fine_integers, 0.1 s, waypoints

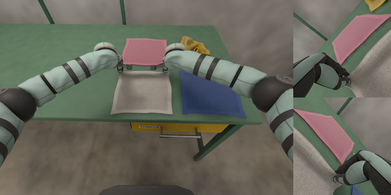R 665 -90 862, 7 0 -100, 100 -1 7, 0, tips 13 31 106, 18 44 106, 7 43 106. L 668 126 863, 8 0 -100, -100 2 -8, 0, tips 13 -31 105, 18 -43 106, 3 -40 106. Base. Head 0 45. Camera 150 0 1342, 60 0 -80, 0 -100 0
66470,-8979,86242,21997,21675,787,0,1292,3095,10575,1796,4358,10594,739,4328,10601,66833,12636,86316,-21648,22011,-833,0,1312,-3061,10492,1847,-4302,10580,251,-4010,10553,0,0,0,1,7840

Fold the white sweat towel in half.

65229,-8963,87495,21771,21452,1247,0,1707,6584,8790,1538,2110,9406,389,3163,9947,65589,12646,87565,-21422,21782,-1287,0,1636,-6151,8901,1498,-2149,9463,472,-2916,9918,-1,-50,-1,1,7869
